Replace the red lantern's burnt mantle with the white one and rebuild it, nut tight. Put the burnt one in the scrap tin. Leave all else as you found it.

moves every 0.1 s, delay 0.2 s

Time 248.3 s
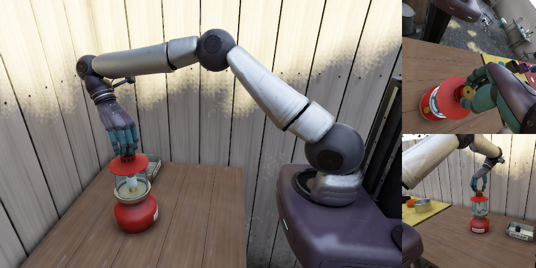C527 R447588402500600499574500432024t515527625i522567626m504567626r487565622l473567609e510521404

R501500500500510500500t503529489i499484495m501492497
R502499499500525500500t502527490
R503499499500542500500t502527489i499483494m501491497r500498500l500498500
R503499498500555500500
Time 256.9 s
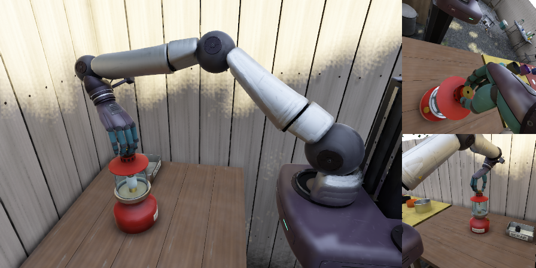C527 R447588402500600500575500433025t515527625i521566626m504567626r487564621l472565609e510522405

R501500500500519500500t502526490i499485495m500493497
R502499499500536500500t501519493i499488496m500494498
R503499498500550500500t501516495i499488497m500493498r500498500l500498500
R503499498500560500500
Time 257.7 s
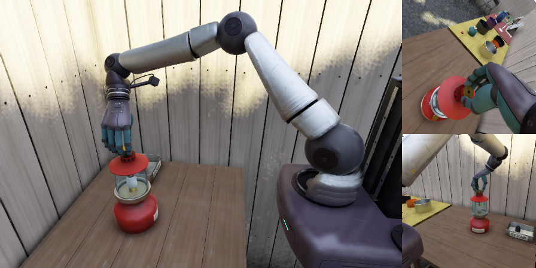C527 R448588402501600500493500400022t515529623i521566625m504567625r487562621l472564609e527508410

R500499498500564501500
R500499498500564501500t503525492i500485496
R500499498500564501500t504528490i500484495m500491497
R500499499500560501500t504528489
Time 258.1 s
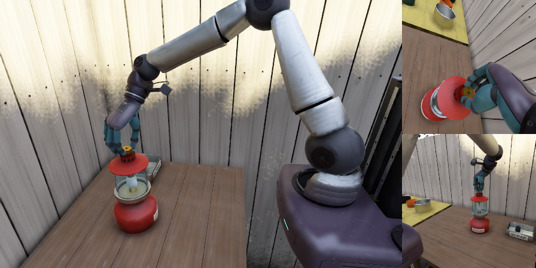C527 R448588401501600500425501434022t515529624i521565625m504567625r487561621l472564609e540494401

R500500499501553501500m500490497
R500500499501546500500
R500500499501542500500
R499500499501539500500e490495448
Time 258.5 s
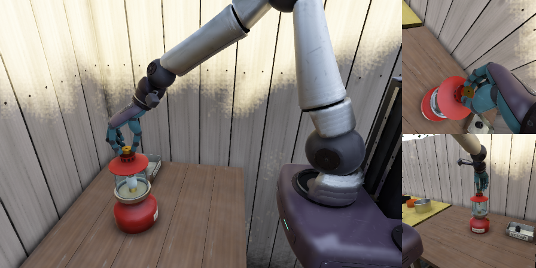C527 R448588400501600500400501495021t514530624i522565625m504567625r487561621l472563609e544486384

R499500499501537500500
R499500499501537500500e485503449
R499500499501538500500
R499500500501539500500e481511447
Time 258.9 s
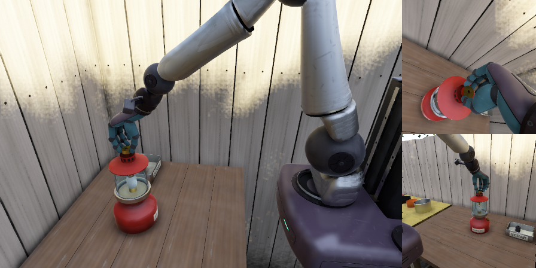C527 R447588400500600499408500540021t514530624i522565625m504568625r487561621l472563609e541485367

R499500500501541499500
R499500501501548499500t505527490m501489496
R499500501501556499500
R499499501502562499500
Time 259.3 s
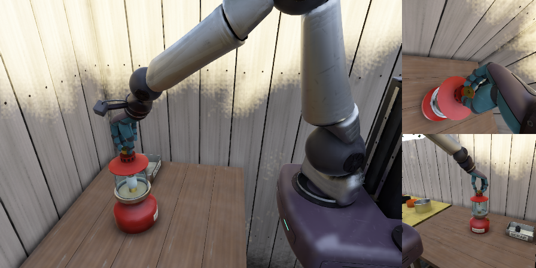C527 R447588400500600498439501579021t514530624i522565625m504567625r487561621l472563609e534490349

R499499501502565499500
R500500501501565499500
R500500501501565499500
R501500501500564498500
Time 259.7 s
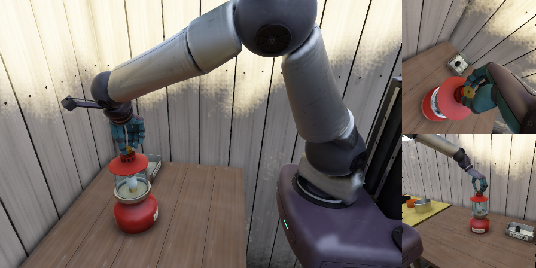C527 R446588401499600500510500599021t515530624i522565625m504567625r487561621l472563609e520504334

R501500501500561498500
R501500501499543498500
hold
hold
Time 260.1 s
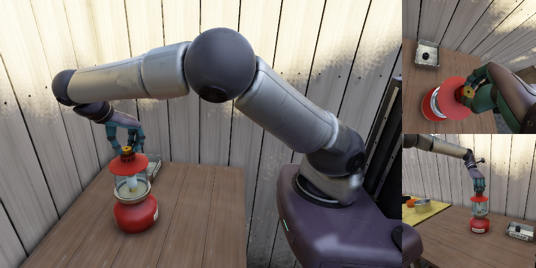C527 R446588402499600501572500569021t515530624i522565625m504567625r487561621l472563609e505518339

hold
hold
R501500500500522500500
R502500501500542500500
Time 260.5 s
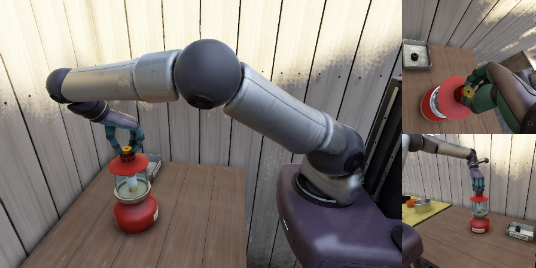C527 R446588401500600500576500565021t515530624i522566625m504567625r487561621l472563609e504520341

R502500501500547500500
R502500501500538500500
R502500500500523500500
hold
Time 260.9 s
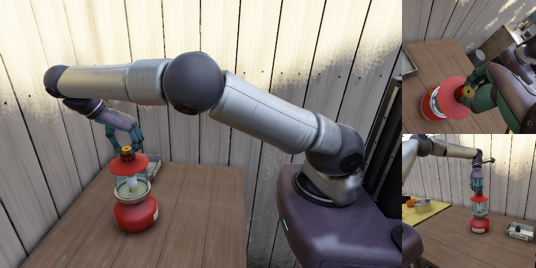C527 R446588402500600501597500523021t515531624i522566625m504567625r487561621l472563609e497526350

hold
hold
R502500500499500500500
hold
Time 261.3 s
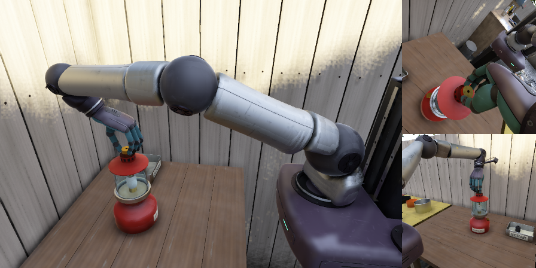C527 R446588402500600501599500513021t516530624i522566625m504567625r487561621l472563609e496528353

R501500500499497500500t502514496i499491498m500494498
R501500500500493500500t499500500i500500501m500500501
R501500499500480500500t500498500i500502500m500502500r500502500l500502500
R500500499500461500500t500496500i500504500m500504500r500505500l500505500
